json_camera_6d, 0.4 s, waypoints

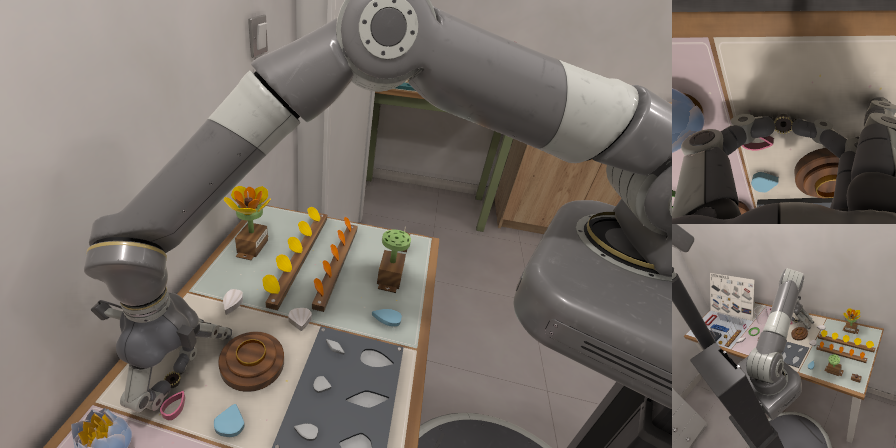R -270 258 654, -4 81 58, 33 -54 77, 20, tips 0 -24 157, 30 113 167, 0 20 159, -30 113 167. Camera 602, 5 -82 -57
{"arm": {"position": [-0.270, 0.258, 0.654], "rotation": [-0.943, -0.225, 0.244, 0.329, -0.540, 0.775], "gripper": 0.020, "thumb": [0.000, -0.024, 0.157], "index": [0.030, 0.113, 0.167], "middle": [0.000, 0.020, 0.159], "ring": [-0.030, 0.113, 0.167]}}

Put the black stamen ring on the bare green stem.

{"arm": {"position": [-0.269, 0.237, 0.637], "rotation": [-0.944, -0.222, 0.245, 0.327, -0.524, 0.786], "gripper": 0.005, "thumb": [0.000, -0.020, 0.156], "index": [0.030, 0.107, 0.171], "middle": [0.000, 0.015, 0.157], "ring": [-0.030, 0.108, 0.171]}}
